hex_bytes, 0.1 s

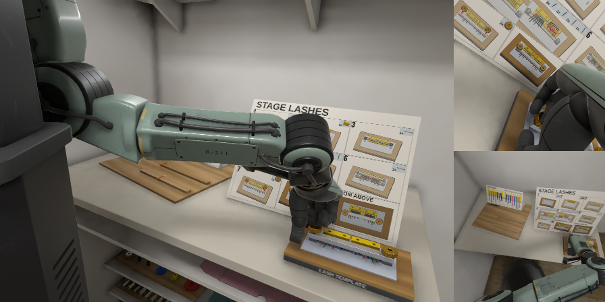R 171 343 503, 1 100 2, 57 -2 82, 16, tips 23 32 129, 23 81 131, 8 52 90, -13 49 79. Base. Camera 384, 1 32 95, 100 -3 0

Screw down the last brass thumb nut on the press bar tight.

7B98457FA800800800DC2800800800800800800800800800800800800800800800
